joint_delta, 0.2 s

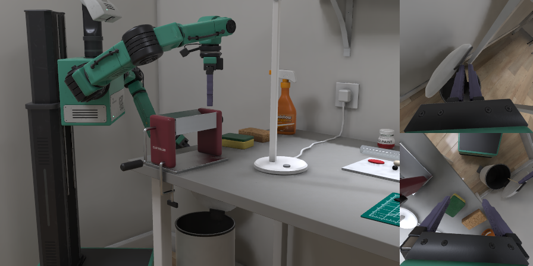R joints 122 33 -105 80 -65 98 -135, 441 -92 887, 0 0 -100, 0 100 0, 80. L joints 48 89 -109 121 -44 -31 -33, 410 260 593, 76 -13 -64, 13 -93 35, 8. Torso joints 532. Camera 456 -1549 1080, -3 98 -20, 100 3 -1

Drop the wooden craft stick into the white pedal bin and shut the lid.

L515532525472506565524492
